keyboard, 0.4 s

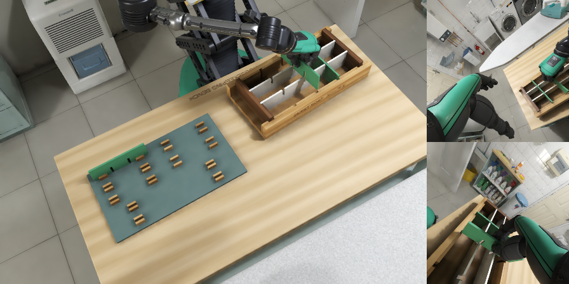R 153 925 783, 8 100 0, 82 -7 56, 0, tips 15 40 124, 23 55 125, 7 55 126, -10 42 56, -22 42 51. L 273 653 954, 0 100 0, -50 0 87, 96, tips 15 12 123, 21 -106 124, 4 -106 125, -13 -107 122, -28 -104 102. Camera 1038, -8 86 50, 100 9 0

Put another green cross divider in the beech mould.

R> d1 f10 s1 x1
